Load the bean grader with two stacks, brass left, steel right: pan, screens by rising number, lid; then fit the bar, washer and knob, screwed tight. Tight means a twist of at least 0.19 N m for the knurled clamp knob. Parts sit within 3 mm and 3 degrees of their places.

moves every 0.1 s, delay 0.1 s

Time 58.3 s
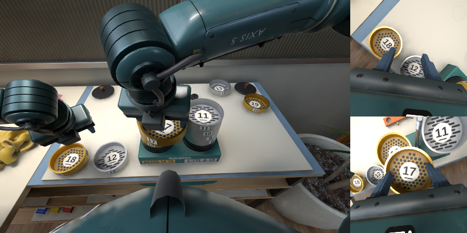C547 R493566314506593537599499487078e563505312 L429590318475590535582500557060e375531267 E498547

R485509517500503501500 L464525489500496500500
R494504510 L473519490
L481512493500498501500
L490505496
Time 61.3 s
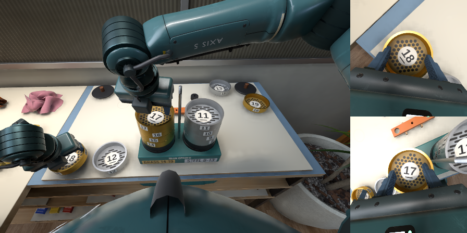C547 R490568328506593537599500485060e562507313 L416605314474590535580500560078e371536253 E498547

R507478529501499499500e503495498 L524462511500510500500e504487518
R514487540501498499500e514501500 L531462513500511500500
R523498543501498500500e522506501 L534463512501512501500
R532506540501498500500 L535463509501513501500
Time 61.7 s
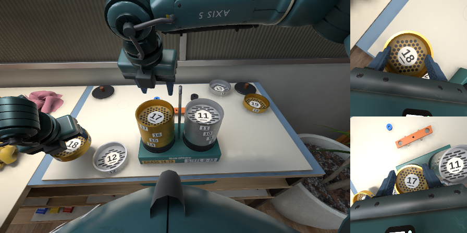C547 R495560341506593537599499487060e568507312 L428589319480590539588499547078e374530263 E498547

R538511533501498500500 L535462505500514500500
R543514526501498500500 L535462503500514500500
R545515519501498500500 L536463500500514500500
R547516515501498500500 L539466497500514500500
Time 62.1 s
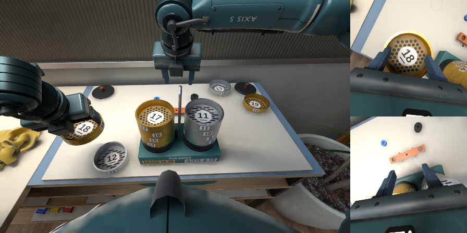C547 R512565355505592539599499490060e584512311 L443572321488590542596499528078e380522274 E498547

R547517513501498500500 L543472497500514500500e524475527
R548518512501497500500 L547478498500514500500e529476530
R548518511501497500500 L550485498500514500500e533480532
R547518511501498500500 L551492498501514500500e535484531
